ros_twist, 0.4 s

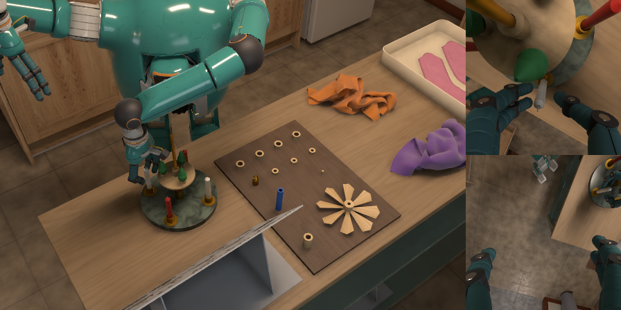R 351 -344 370, 0 0 -100, 64 77 0, 126, tips 0 -75 146, 12 74 147, -12 74 147. L 437 -89 101, -8 3 -100, 84 -53 -8, 27, tips 0 22 145, 12 -22 146, -12 -22 147. Base. Camera 1303 39 1115, -66 8 -74, 12 99 0

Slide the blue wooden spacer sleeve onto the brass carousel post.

right_twist: {linear: {x: 0.000, y: 0.000, z: 0.000}, angular: {x: 0.00, y: 0.00, z: 0.00}}
right_gripper: {position: 0.126}
right_thumb: {thumb_x: 0.000, thumb_y: 0.000, thumb_z: 0.000}
right_index: {index_x: 0.000, index_y: 0.000, index_z: 0.000}
right_middle: {middle_x: 0.000, middle_y: 0.000, middle_z: 0.000}
left_twist: {linear: {x: -0.002, y: 0.001, z: 0.081}, angular: {x: 0.00, y: 0.00, z: 0.00}}
left_gripper: {position: 0.028}
left_thumb: {thumb_x: 0.000, thumb_y: 0.000, thumb_z: 0.000}
left_index: {index_x: 0.000, index_y: 0.000, index_z: 0.000}
left_middle: {middle_x: 0.000, middle_y: 0.000, middle_z: 0.000}
cmd_vel: {linear: {x: 0.000, y: 0.000}, angular: {z: 0.000}}
